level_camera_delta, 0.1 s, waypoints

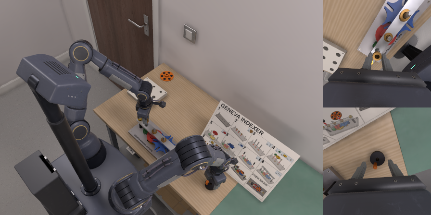R 242 1237 525, 0 100 0, 41 0 -91, 66. L -76 1153 819, 0 100 0, -27 0 -96, 27. Base. Camera 1292, 0 79 61, 100 0 0

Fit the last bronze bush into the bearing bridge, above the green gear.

R500500500 L500527500500501501473 B500499500
